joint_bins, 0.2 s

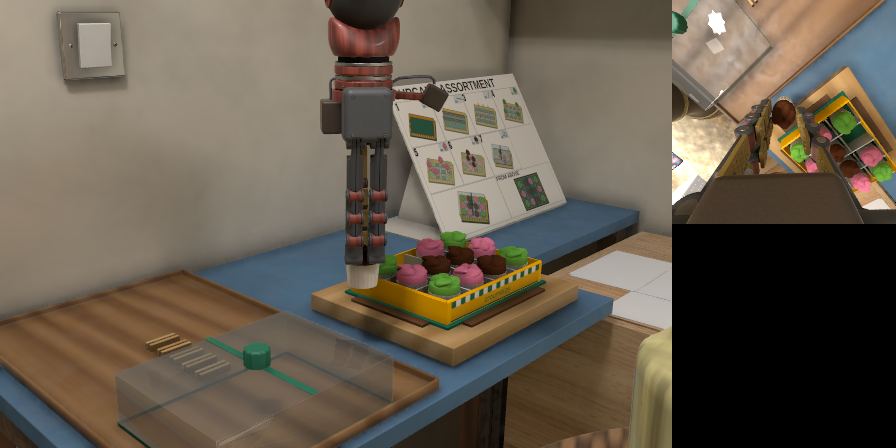R joints 56 25 29 78 0 48 -83, 393 -526 138, 0 1 -100, 46 -89 -1, 32. Torso joints 278. Camera 125 243 393, 35 -89 -28, -93 -36 0

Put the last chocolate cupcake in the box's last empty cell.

130 131 126 124 128 131 156 57 128
